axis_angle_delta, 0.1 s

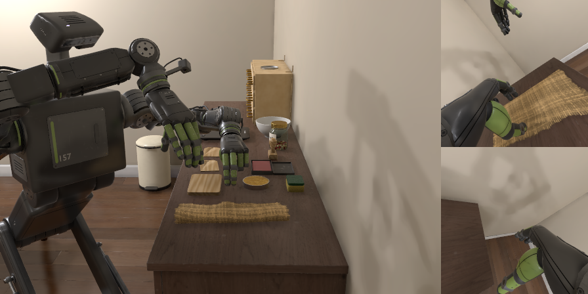R 490 48 1048, 0 0 -100, 100 0 0, 96, tips 15 -12 123, 21 106 124, 4 106 125, -13 107 122, -28 104 102. L 380 295 880, 32 -25 -92, -72 56 -40, 57, tips 15 -11 124, 24 -83 126, 6 -83 126, -10 -40 66, -22 -39 60. Camera 1220 -502 1358, -70 64 -31, 68 74 -1

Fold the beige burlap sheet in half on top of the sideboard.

right position: 0.0 0.0 0.0; rotation: 0.99 -0.12 0.03 0.1
left position: 1.6 0.6 2.4; rotation: 0.63 0.78 0.00 8.6; gripper: 8.0; thumb: 0.0 1.2 0.0; index: 0.0 -1.1 0.0; middle: 0.0 -1.2 0.0; ring: 0.0 0.0 0.0; little: 0.0 0.0 0.0
